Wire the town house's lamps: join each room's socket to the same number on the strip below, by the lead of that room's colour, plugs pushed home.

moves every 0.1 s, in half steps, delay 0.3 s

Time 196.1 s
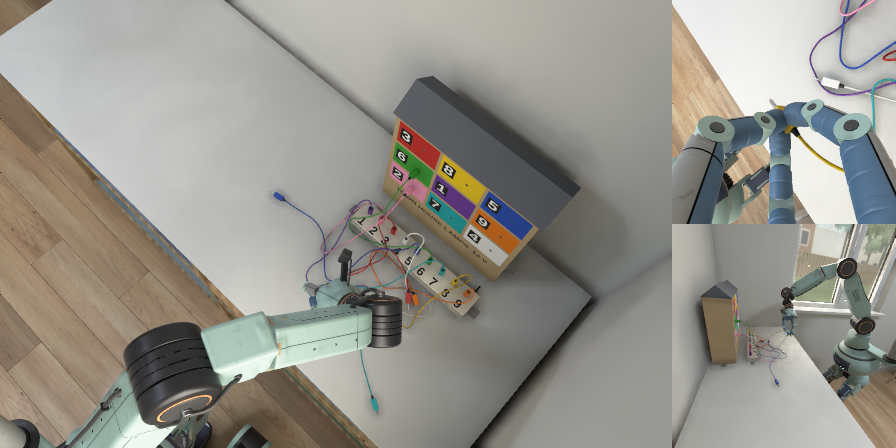C567 R495783332461582543575555462002t500495644i510502645m489502645e451688282

R545444456507552468500i475494484
R548444459507550468500m524494485
R550444463508550466500t500505498
R554442469510550467500i476494485
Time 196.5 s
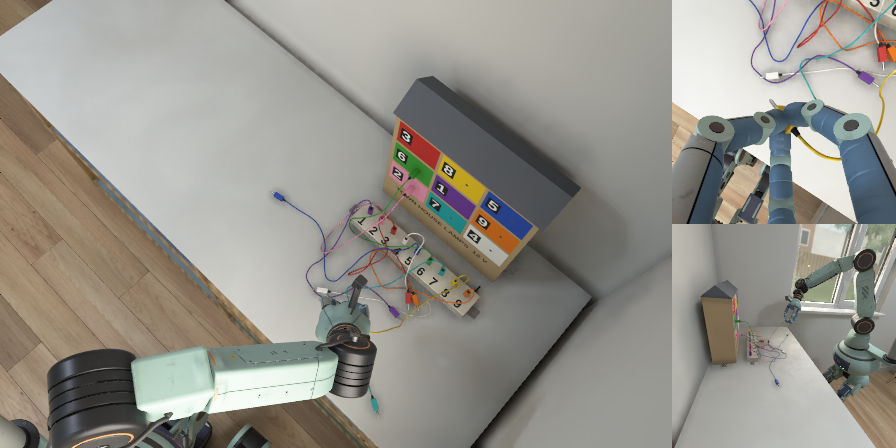C567 R506770322501583555566541437002t500495643i510502645m489503645e433676271

R558440478510548467500t500504498
R564440501511544470500i476495484
R569440528515542471500i475495484m524495485
R563450561515538474500
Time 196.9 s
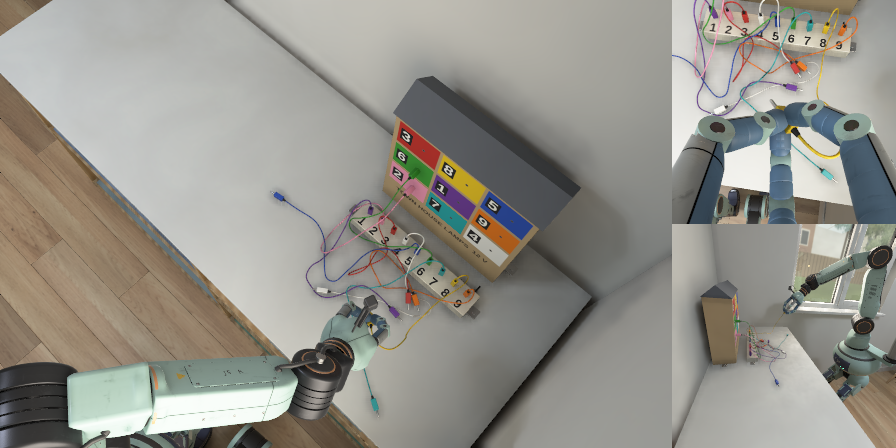C567 R519757314541574553547532418002t500495644i510503645m489503645e418672267

R551466589517532480500
R540478610517528484500t500503498
R534486618517526488500t500503499
R529490625518526491500
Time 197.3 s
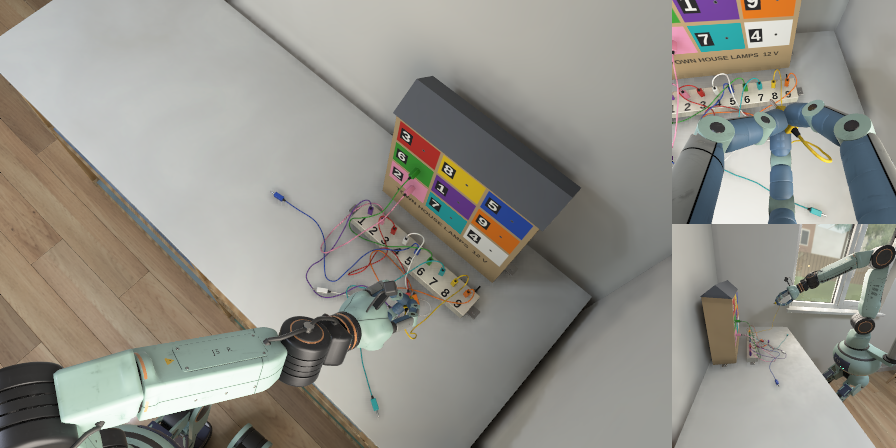C567 R534745322569558542526534410002t500495644i510503645m489503645e416671267

R530496627517526493500t500503499
R536502619515522492500m525495485
R546506609515520492500t500502499
R550508582513514493500i475495483
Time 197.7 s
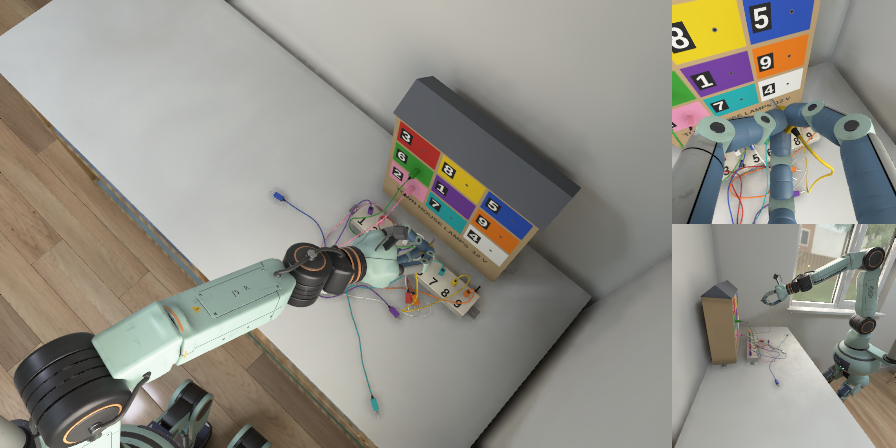C567 R542743346582548532510543411002t500495644i510503645m489503645e427675275

R549510558507508495500m525495484
R534506535505504496500i474495483
R513502514
hold
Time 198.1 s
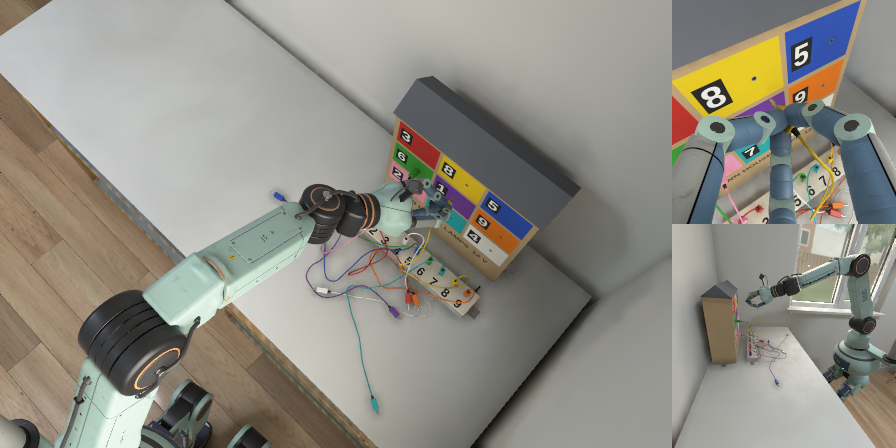C567 R552744366588542524500551414002t500495644i510503645m489503645e439685291

hold
R504498506500496500500
R507498513m526495484
R508500511499498502500
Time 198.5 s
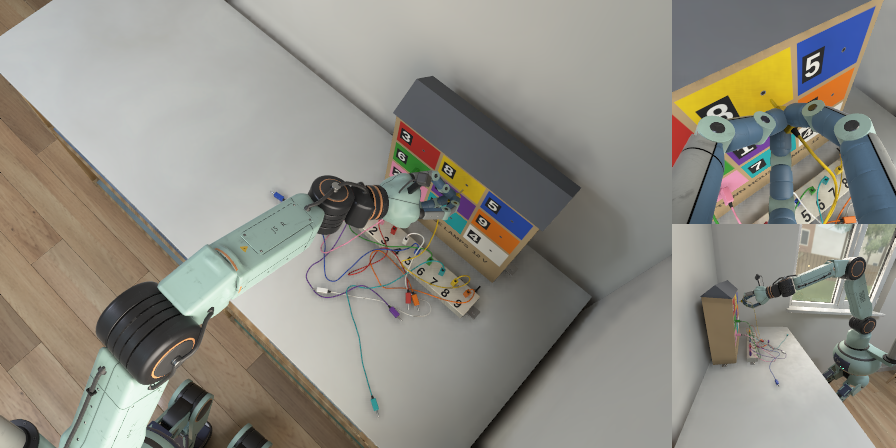C567 R555745368588540524499552415002t500495644i510503645m489503645e442689295

R509502509
R512502508
R511502510
R505500507m526495483
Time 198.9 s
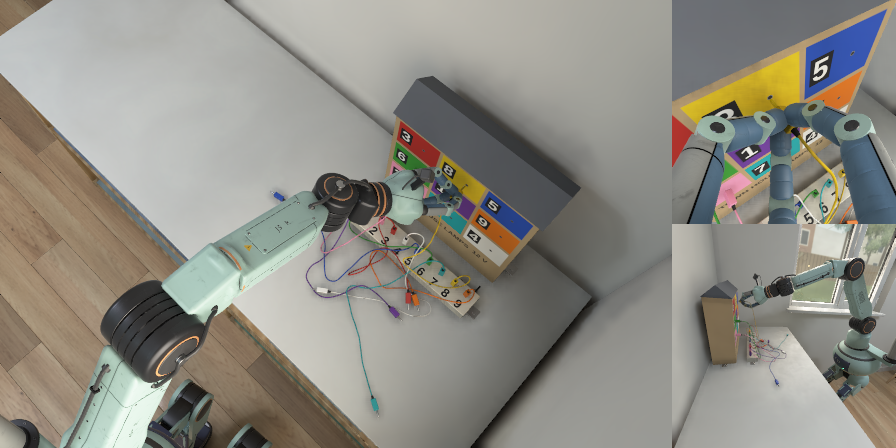C567 R556745371588541525500552415002t500495644i510503645m489503645e443690295

hold
hold
hold
R508500506
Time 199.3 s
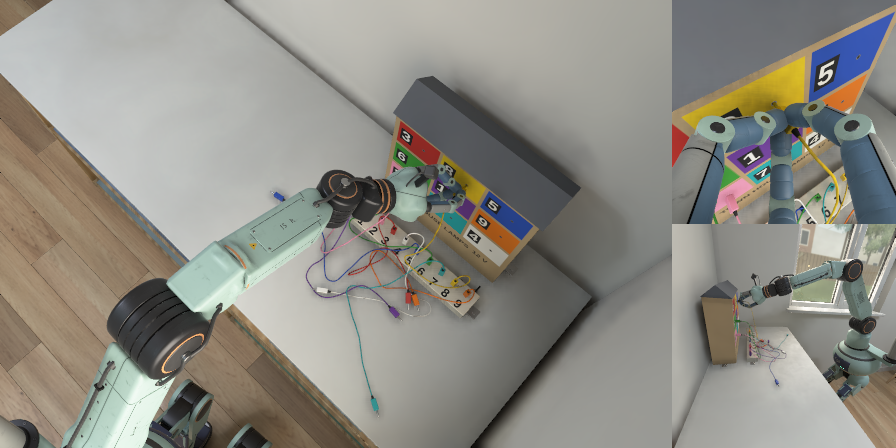C567 R558745372588541525500552415002t500495644i510503645m489503645e445692297

R514502512
R515504514
R515502514
R518504514
hold
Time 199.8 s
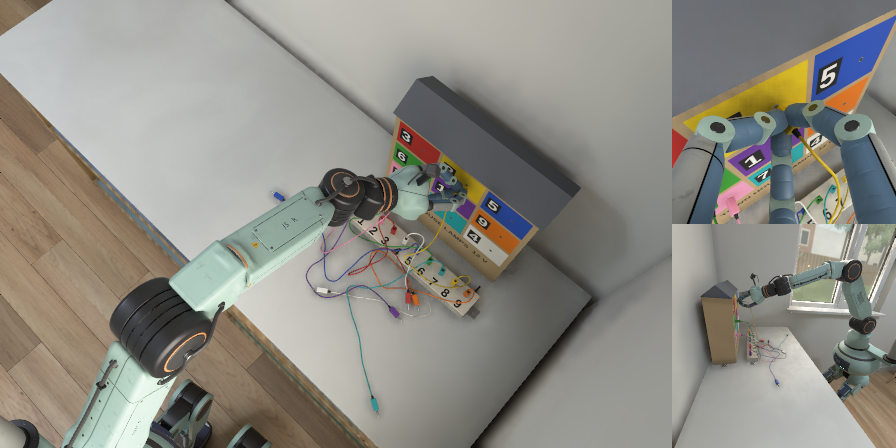C567 R559745373588541525500552415002t500496643i510504645m489504645e446693298

R504504502t500508495i481489487m520490488
R499502497
R499502497i480490487
hold
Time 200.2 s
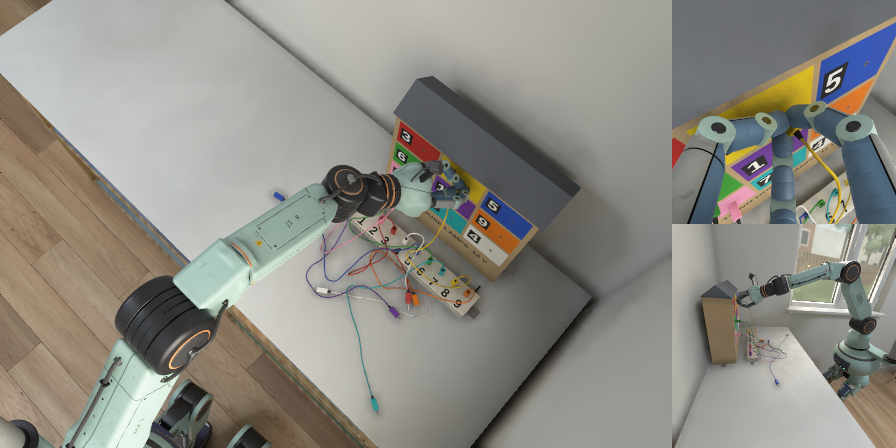C567 R560745374588541525500552415001t500496643i509505645m489505645e447694299

hold
Rt500506496i484494491m516494491
R499500497t500502499i494498498m506498498
R497500496t500499500i501501500m499501500
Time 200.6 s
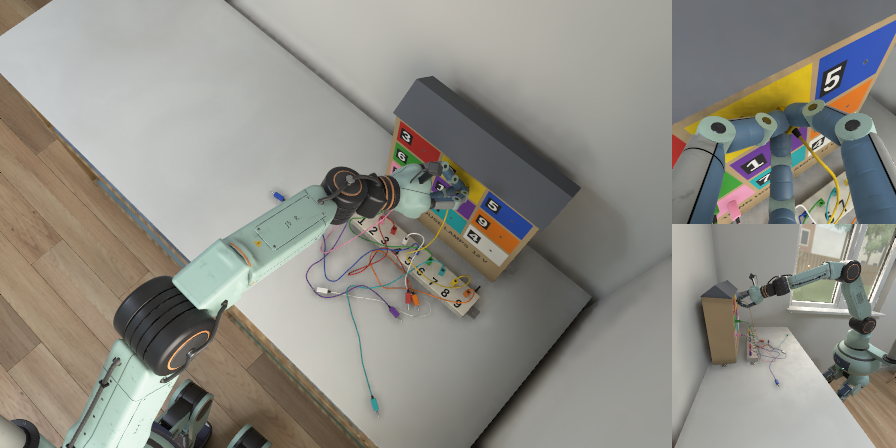C567 R559745373588541526501552415001t500496643i510503645m489503645e446693298

R496500495t500497500i503502500m497502500
R491500491t500495500i504503500m496503500
R489500490t500489501i505505500m495505500
R492500494t500489503m497505501
Ri502503501m499503501
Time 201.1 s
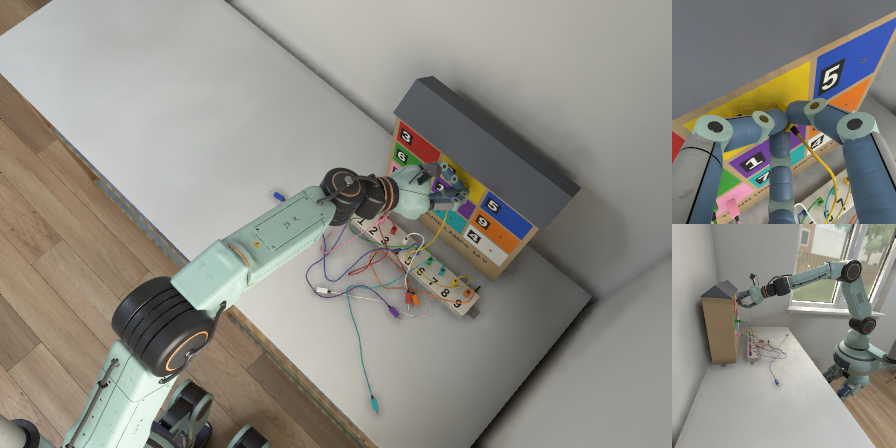C567 R559745373588541525501552415007t500493643i512504646m486504645e446693298

Ri501502501
hold
R495498497
R471488485501504498500t500499500m500501500
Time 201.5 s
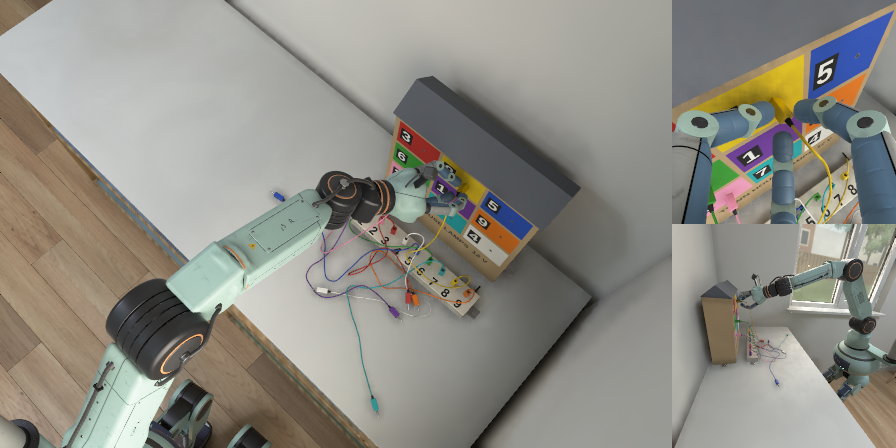C567 R557745372588541525501552415021t500482646i516509646m483509646e444691296

R445480472504510500500
R428480457512522499500
R422488442519534498500
R434502431523544498500
R450514423525550499500
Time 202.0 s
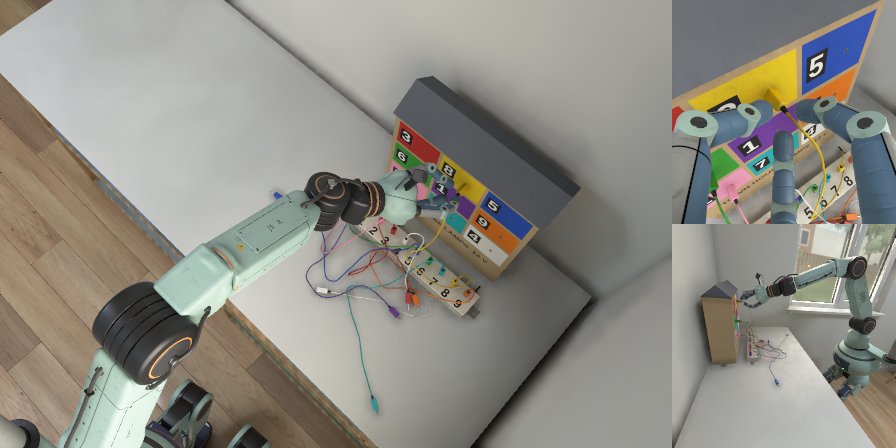C567 R551743368589540523498553415022t500481646i516509647m483509646e440687294

R462524420527554500500
R469530424527554500500
R472536427528556498500
R475540434528556498500
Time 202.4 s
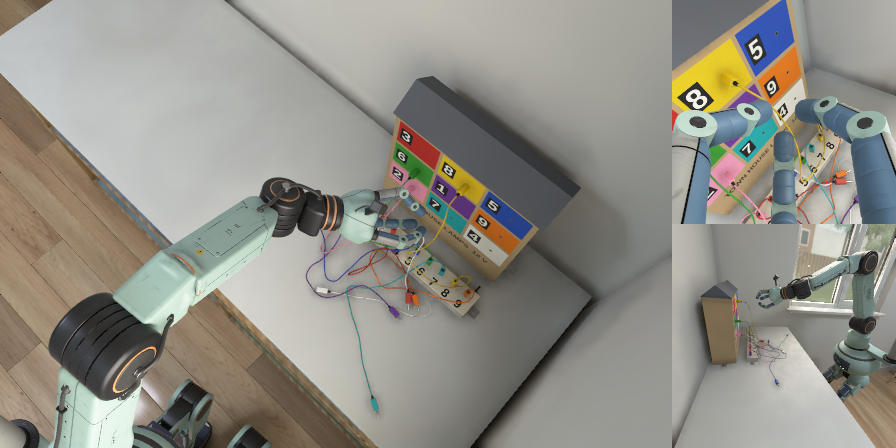C567 R537742353593537502475567430022t500481646i516509647m483510646e431682289

R480546438528558498500
R482552439530558499500
R483556442530558499500
R482558446530558499500
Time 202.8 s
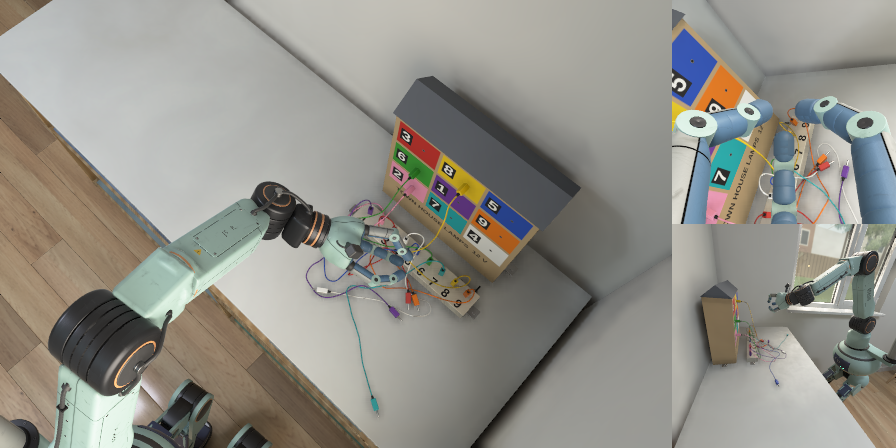C567 R531749336588538473454579460022t500481646i516509647m483510646e432683291

R485562450528556498500
R487564451528554498500
R487568451528554498500
R488572449527554500500
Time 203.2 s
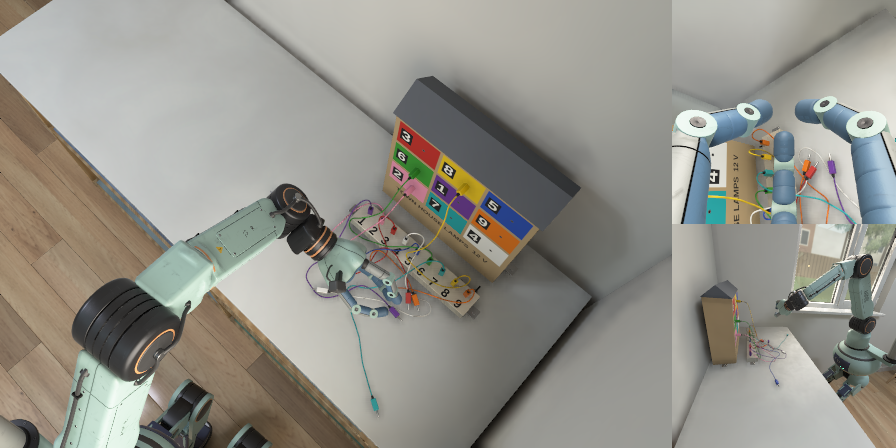C567 R526761323571546447446584501022t500481646i516509647m483510646e437687296

R489576452527552500500
R490582450528550498500
R491586451525544499500
R494586454521538499500
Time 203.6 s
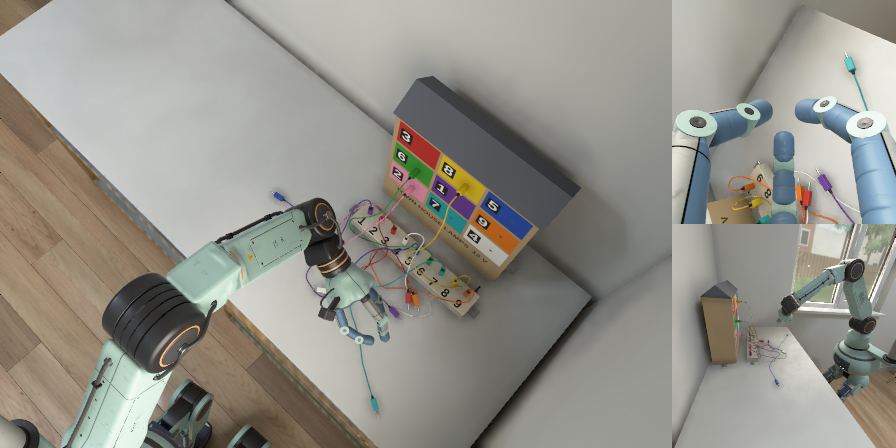C567 R522777311547558433456581539022t500481646i516509647m483510646e444692299

R499574466513526500500
R502558479506512501500
R501534489
hold
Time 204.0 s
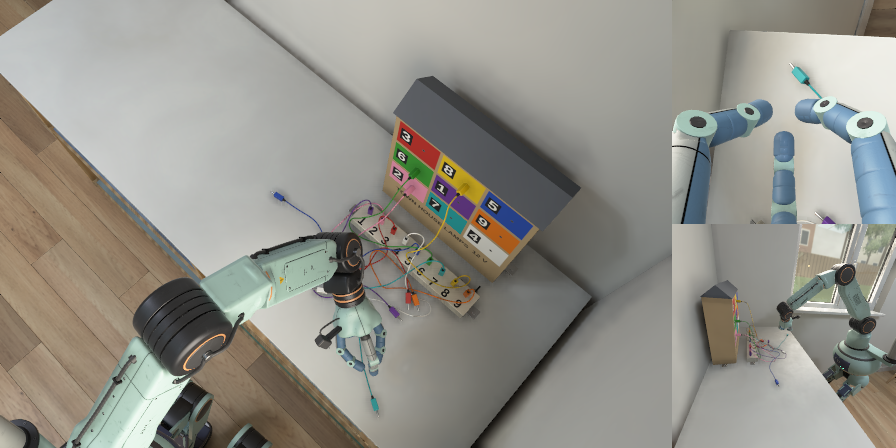C567 R520796300524570433475572565022t500481646i516509647m483510646e452698298

hold
hold
R506520474
R512540450
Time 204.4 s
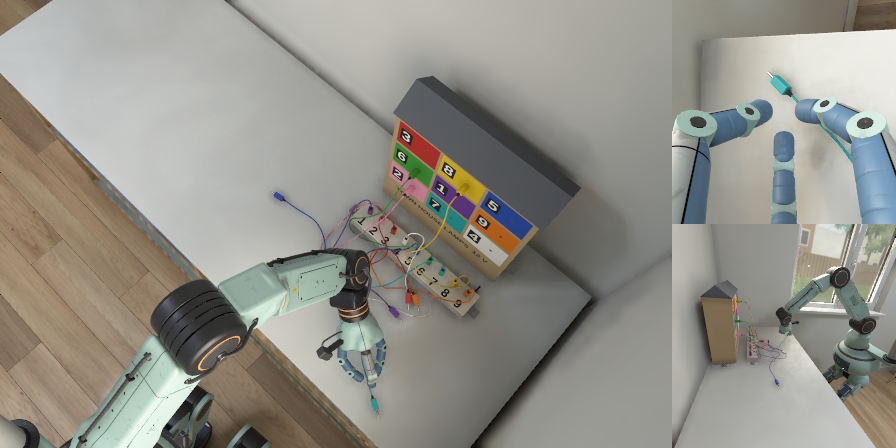C567 R520804297520572433479570569022t500481646i516509647m483510646e456701299

R512540454
R509530469
R507522477
R505514482
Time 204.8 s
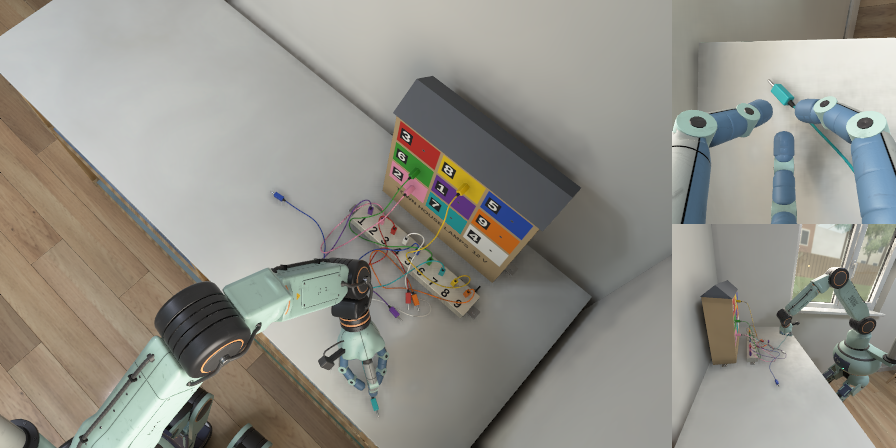C567 R521808292520572433479570569022t500481646i516509647m483510646e458702298

R503508490
Ri501502501
Ri501503501
Ri502504502m499503502
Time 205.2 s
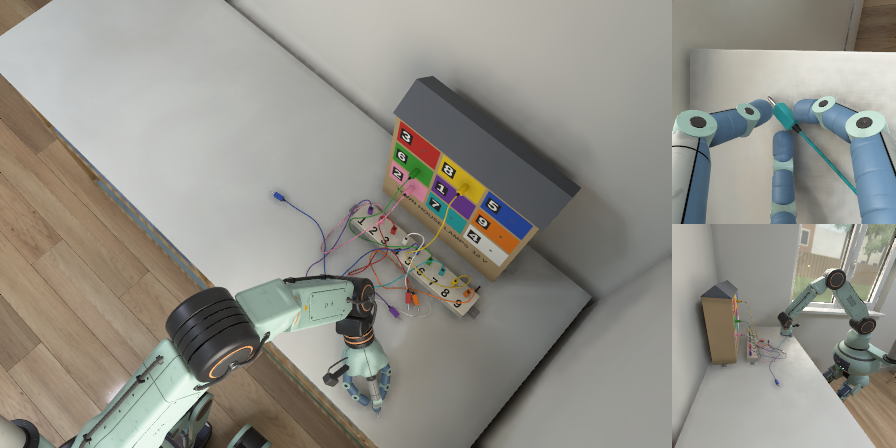C567 R523813286520572433479570569020t500481646i516508646m484508646e460703297

Rt500504500i497501501m503501501
R501508498m503500501
R501514498t500504500i496500501m503500501
Rt500504500i496501501m503501501
Rt500504500i499504501m499504501
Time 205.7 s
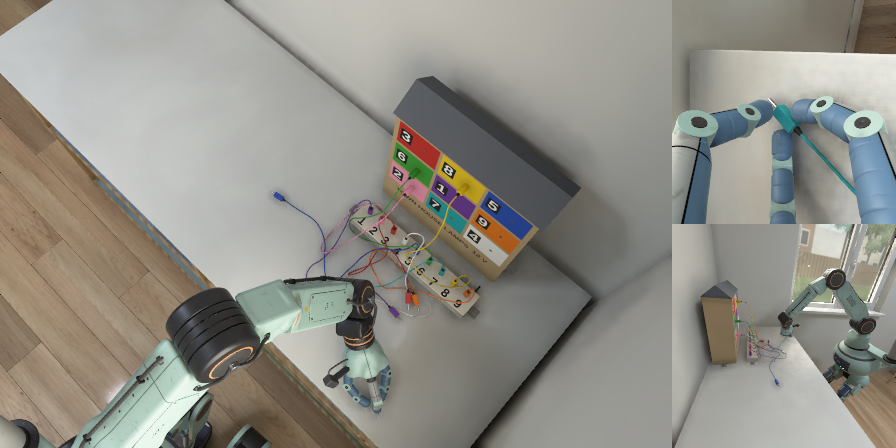C567 R523813286520572434479569569017t500483646i515506646m485507646e460703297

R500508496t500504500i501505501
R500506496t500504500
R500496496t500503498i495502499m505502499
R501480498t500508495i487497495m513497495
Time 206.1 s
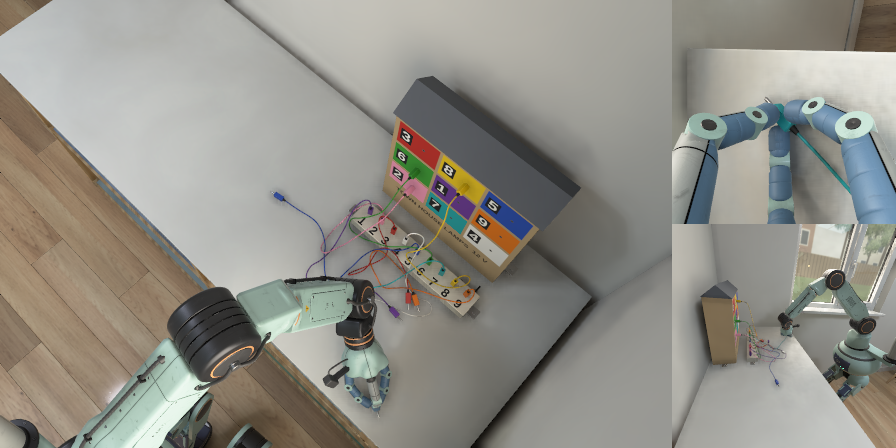C567 R523814286521572434479570569009t500487646i512502645m487503645e461704297

R501452498t500513491i480491488m520491488
R500432500t500512493i479490487m520490488
R498454499t500509495m520492488
R500484500t500507497i480493487
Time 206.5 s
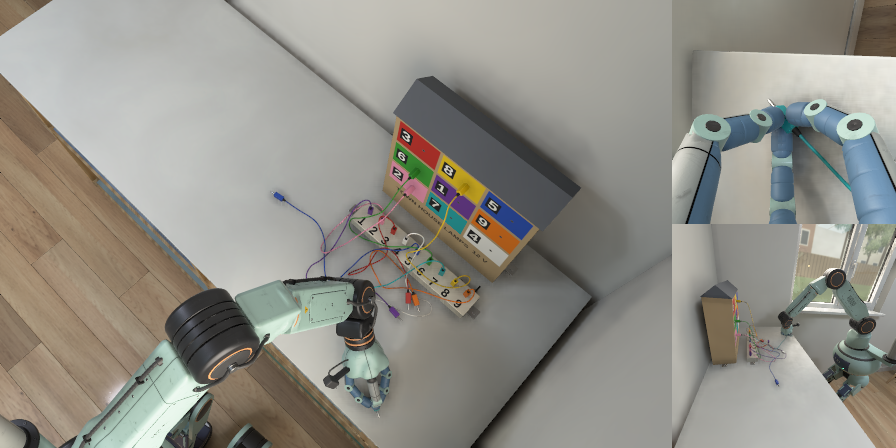C567 R523811286520572433479570569004t500493644i511503645m488504645e460702296

Rm521493488
Ri479493487
Rm521493487
R499496502
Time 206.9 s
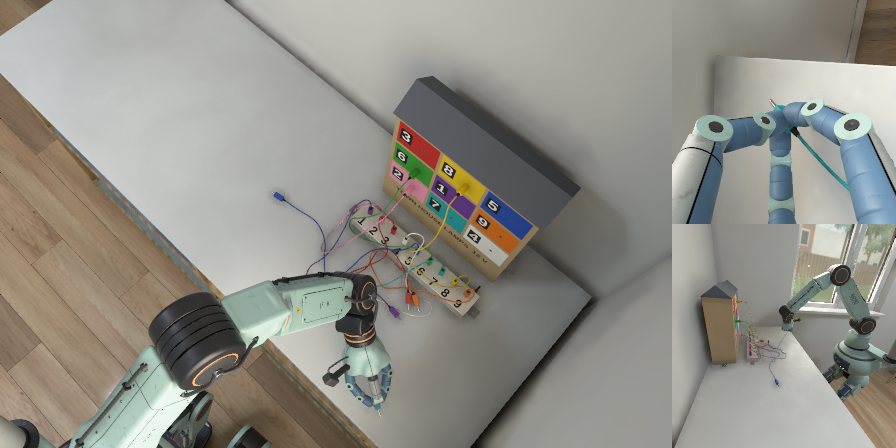C567 R523803286520572434479569569002t500496642i510502645m489503645e456698294

R496472512498498499500
R490444524493494501500
R479438550481480502500
R472450578469468504500
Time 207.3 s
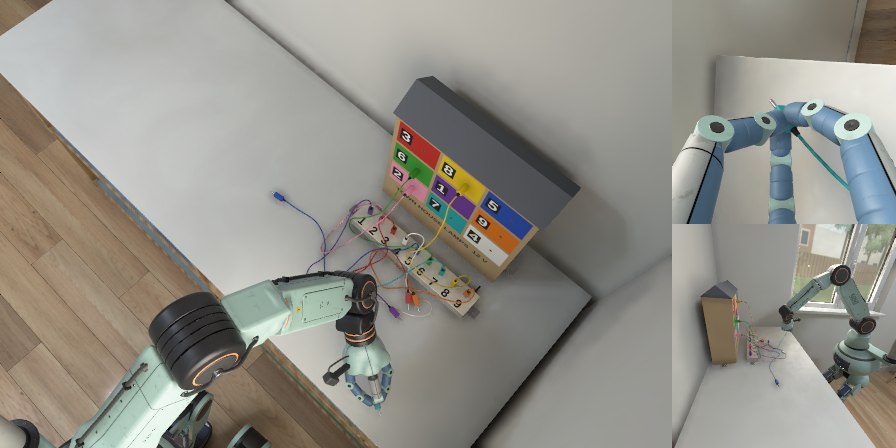C567 R523802286520572433479570568001t500496643i510502645m489503645e456697294

R467466591462460505500t500506496i478494486m522494486
R468480589459456506500
R472484587457454505500
R475488584457454505500t500505497
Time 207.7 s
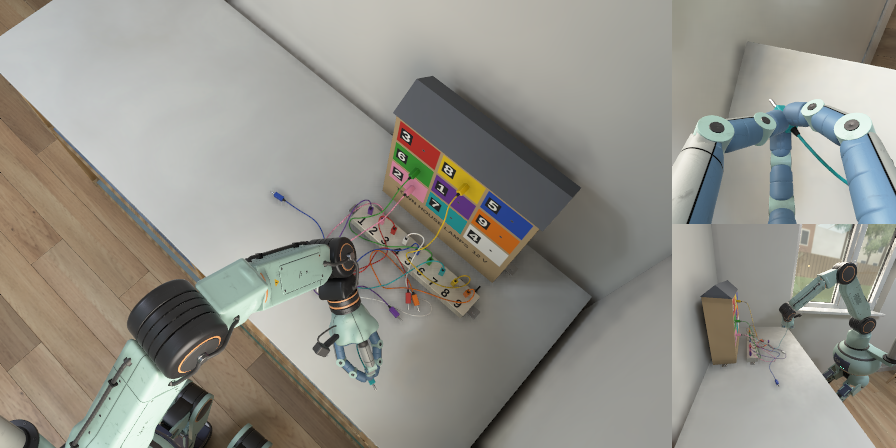C567 R518790299532561427466579551001t500496643i510502645m489503645e450695298

R482490580456452507500
R488492577454452506500
R496494574455452504500
R503496573457452505500i477495486
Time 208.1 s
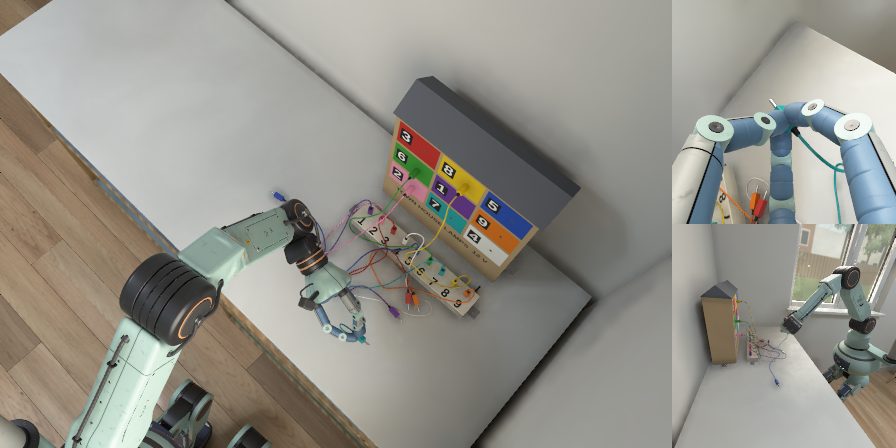C567 R513786318556539427451587509001t500496642i510503645m489503645e444701309

R514496570457452505500m523494486
R525498566457454505500
R536500561457452505500
R548500556457452505500t500504498m523495486
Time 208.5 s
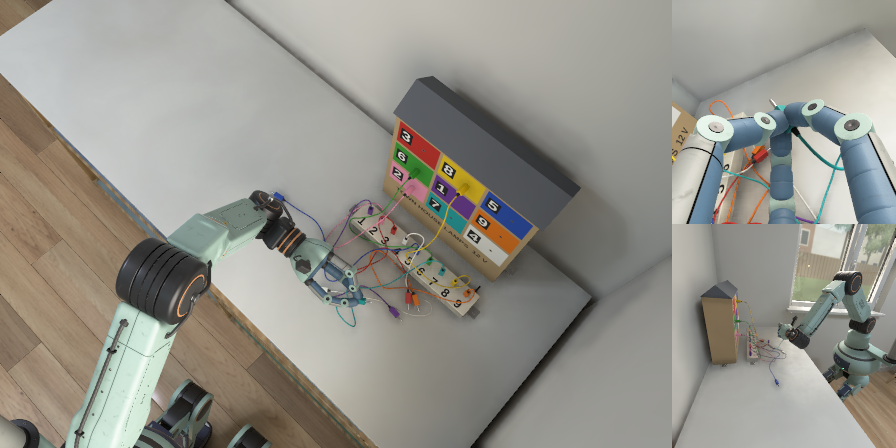C567 R514784335579519442453580462001t500496642i510503645m489503645e440706317

R558502550457452505500
R564504546459454506500i477495485
R572504543459454506500
R578504542459454506500
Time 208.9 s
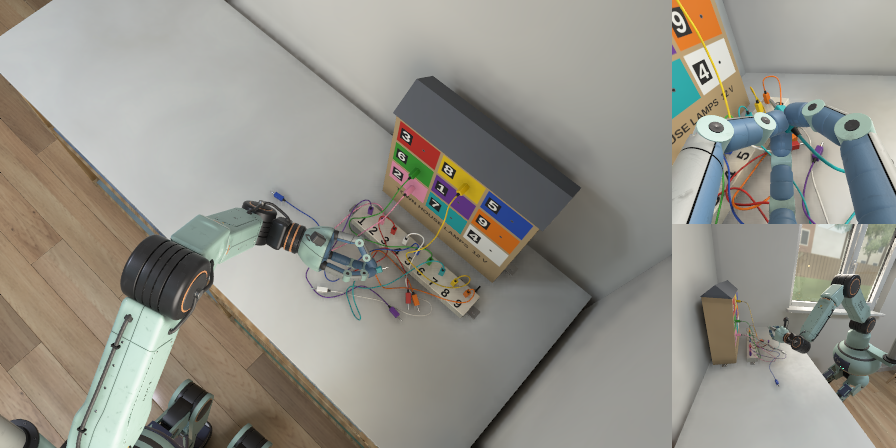C567 R523783349595508469471559425001t500496642i510503645m489504645e440709320

R586504544462456505500
R587504544466462505500
R578504540478474504500t500503498
R564502533487484503500
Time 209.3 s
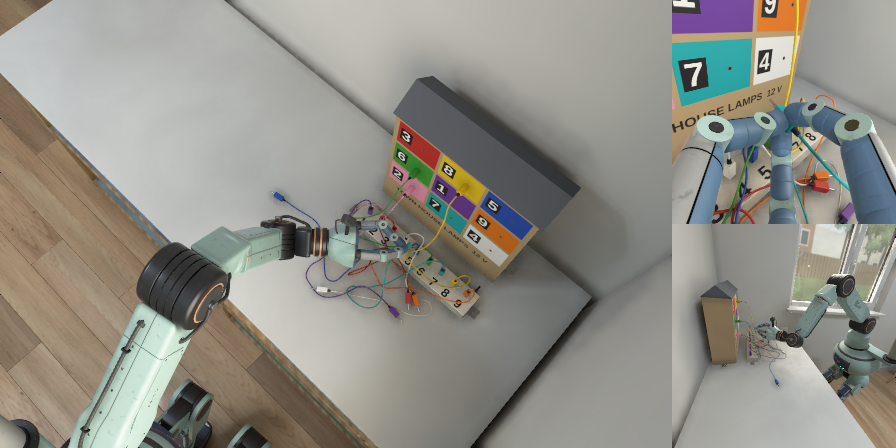C567 R539784360600507500498531405001t500496643i510503645m489504645e446710316

R537500519
R514500503t500503499
hold
hold
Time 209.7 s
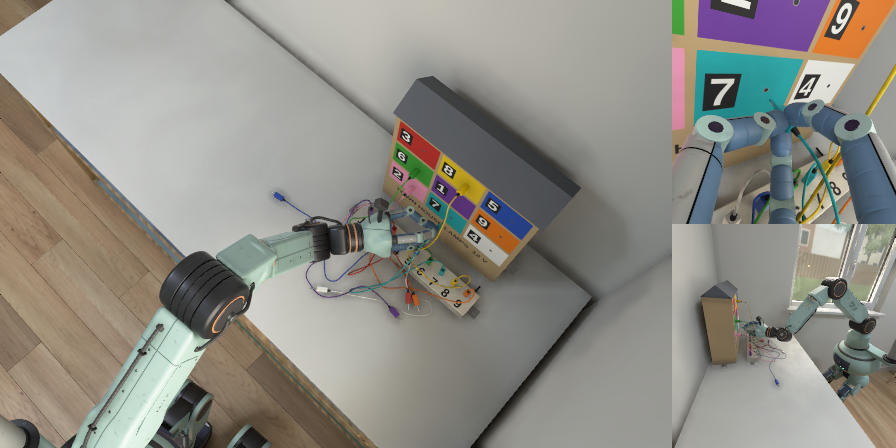C567 R554785369598510515514516402002t500495642i510503645m489504645e454714314

Ri476495485
Rt500509495i480491487m520491488
R502500501
R507500504
R508500506
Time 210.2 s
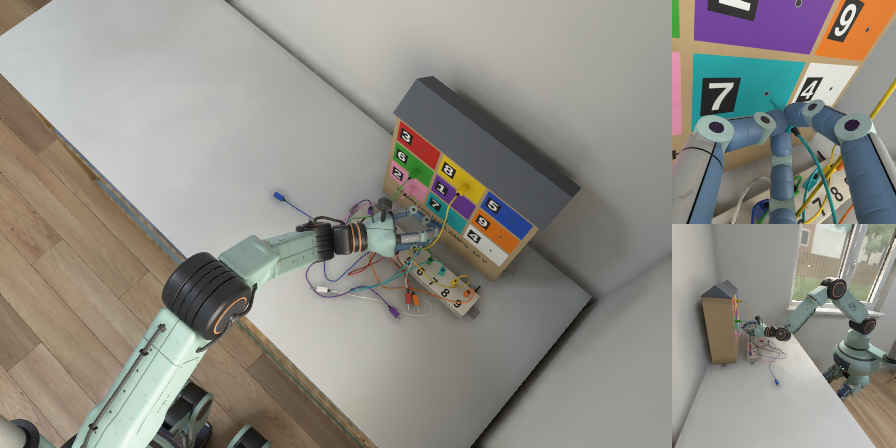C567 R554785369598510516514516402002t500495643i510503645m489504645e455714314

R509502505503500499500
R510502507
R511502510
R509500509
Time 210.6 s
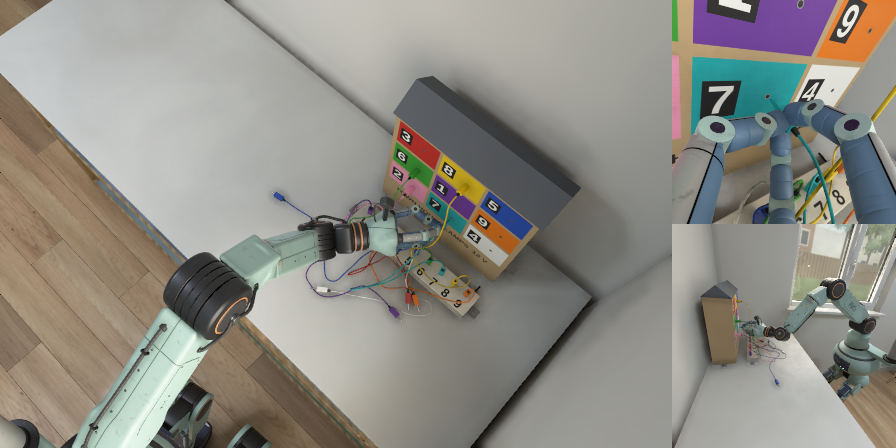C567 R556785370598511516514516402001t500496643i510502645m489503645e455715314

hold
R505500503
hold
hold
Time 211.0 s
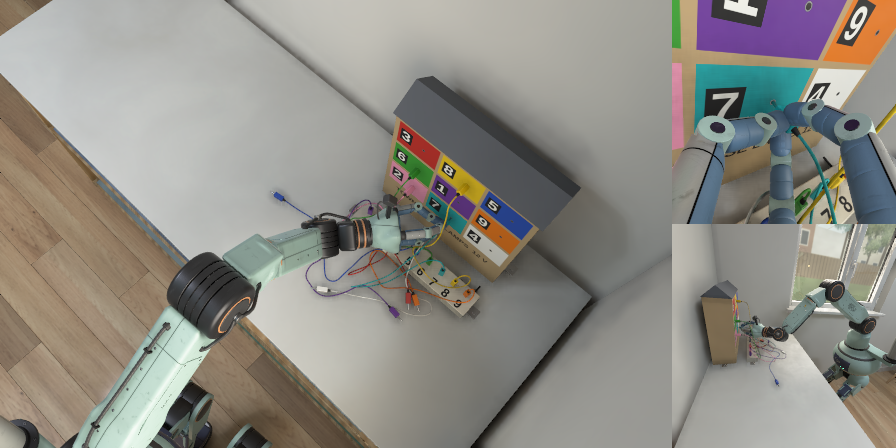C567 R557786372598510516514517403001t500496642i510503645m489503645e456717315

R507500504
R513500509
R516500513
R520502513
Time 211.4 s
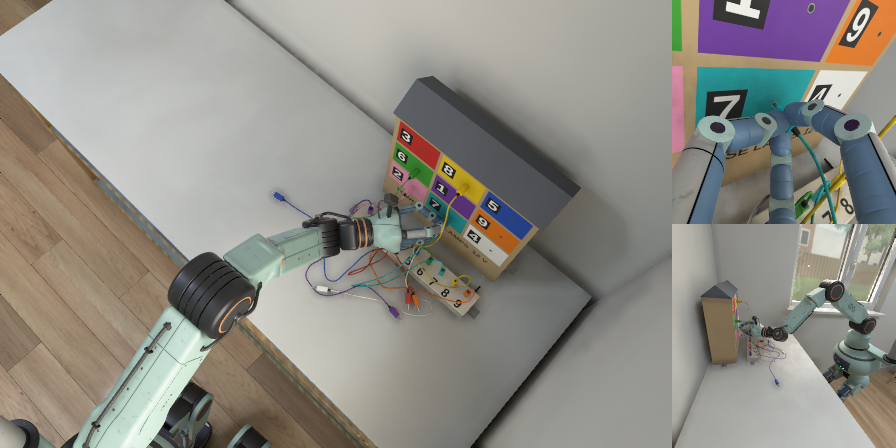C567 R558786372598510516514517403001t500496643i510503645m489503645e456717315

R520502510
hold
R509502500
R503502495
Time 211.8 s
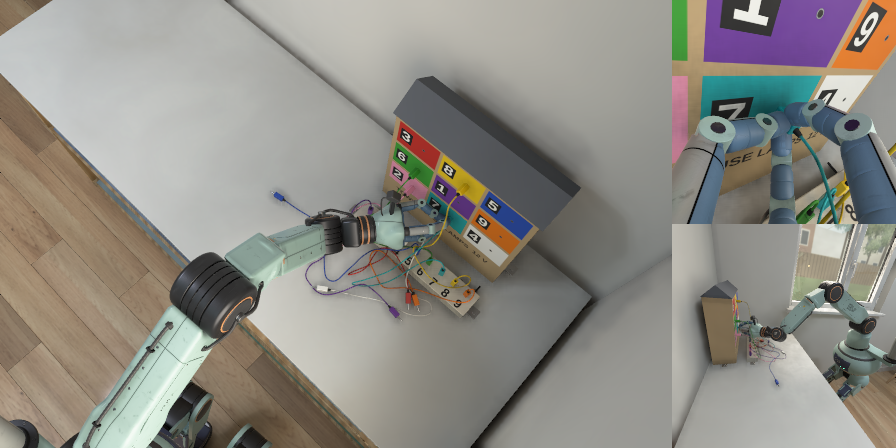C567 R559785374598510516514517403000t500498641i510503645m489504645e457719316

R503502495
hold
R504502497
hold
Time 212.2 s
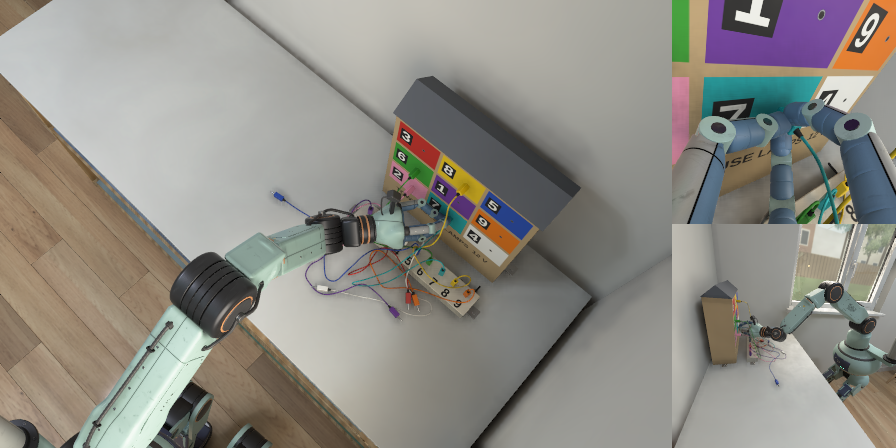C567 R559785374598510516514517403000t500497642i510502645m489503645e456719316

Rt500506496i484494491m515494491
R502502496t500502499i494498498m505498498
Rt500499500i501500500m499501500
R500502496t500497500i502502500m497502500
R497502492t500495500i504503499m496503500
R494500490t500489502i505506500m495506500
R490500488t500487503i504506500m497505501
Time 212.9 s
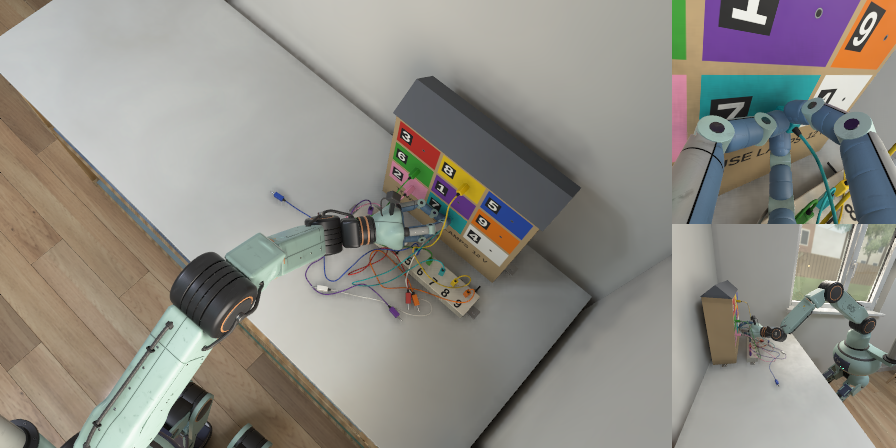C567 R559785373598510516514517403004t500496643i512502646m488503646e456718315

Rt500489503i502505501
R496500498t500495502
hold
Rt500501501
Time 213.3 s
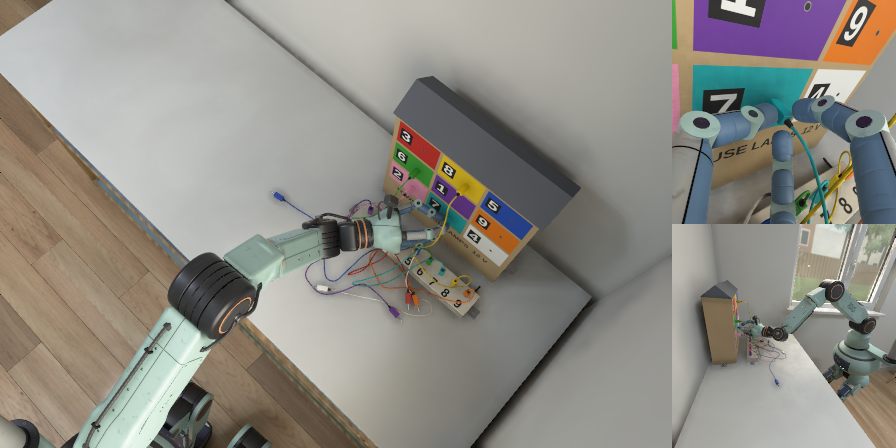C567 R557786371598510516514517403019t500483645i517508646m484508646e456717315

R496498498
R470498489504504500500
R440496481511512501500
R430496475526524502500
R434498471540536500500
